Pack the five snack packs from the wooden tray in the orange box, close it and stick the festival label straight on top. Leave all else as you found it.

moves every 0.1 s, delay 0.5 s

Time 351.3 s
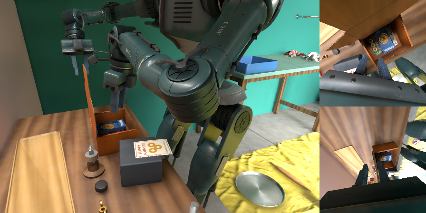C524 R423553439516592463590501543027e438498531 L465568394482598507535499594031e511528326

L487485482500520501500
L484484482500519501500
L482484482500519500500
L482484482500518500500
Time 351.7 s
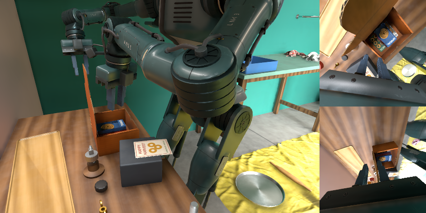C524 R423553439516592463590501543027e438498531 L464563387484598512559499580027e515522320

L485487485500515500500
L489490489500511500500
L494495495500506500500
hold
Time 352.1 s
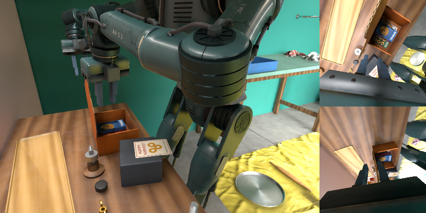C524 R423553439516592463590501543027e438498531 L459556380488598516580500560027e516516316

L500500500
hold
hold
R500500499 L500500499
